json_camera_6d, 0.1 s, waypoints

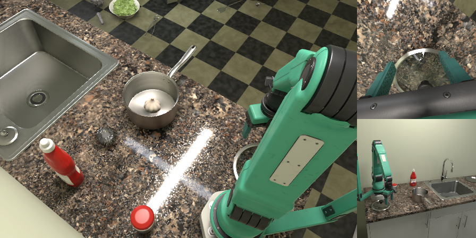R 240 38 822, -4 53 85, 98 -13 12, 78. Camera 791, 4 -53 -85
{"arm": {"position": [0.240, 0.038, 0.822], "rotation": [-0.174, -0.837, 0.519, 0.984, -0.127, 0.125], "gripper": 0.078}}

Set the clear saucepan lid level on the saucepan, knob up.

{"arm": {"position": [0.243, 0.048, 0.816], "rotation": [-0.112, -0.832, 0.543, 0.993, -0.068, 0.101], "gripper": 0.078}}
